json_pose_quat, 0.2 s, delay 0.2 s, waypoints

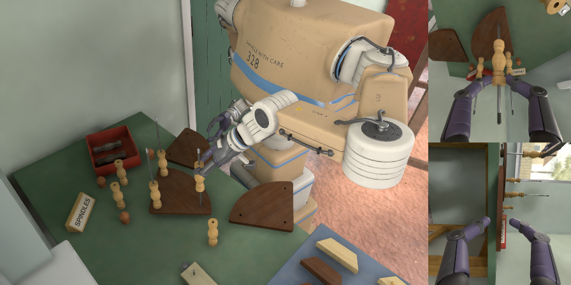R 163 -217 6, 94 35 -1, 1 0 100, 34, tips 0 -25 146, 0 25 146. L 390 83 206, 40 -50 -77, 77 64 -2, 18, tips 0 17 146, 0 -18 146. Base. Camera 687 590 802, -42 -62 -66, -83 56 0
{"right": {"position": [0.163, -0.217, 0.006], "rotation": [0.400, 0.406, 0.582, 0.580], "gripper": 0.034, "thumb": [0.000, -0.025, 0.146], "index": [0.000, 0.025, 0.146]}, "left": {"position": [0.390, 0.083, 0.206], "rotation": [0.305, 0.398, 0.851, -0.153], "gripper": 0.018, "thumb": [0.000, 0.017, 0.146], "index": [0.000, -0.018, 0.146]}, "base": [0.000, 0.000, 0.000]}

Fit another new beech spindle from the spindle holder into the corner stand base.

{"right": {"rotation": [0.403, 0.404, 0.581, 0.580]}, "left": {"position": [0.390, 0.083, 0.146], "rotation": [0.306, 0.398, 0.851, -0.153], "gripper": 0.004, "thumb": [0.000, -0.003, 0.137], "index": [0.000, 0.010, 0.133]}}
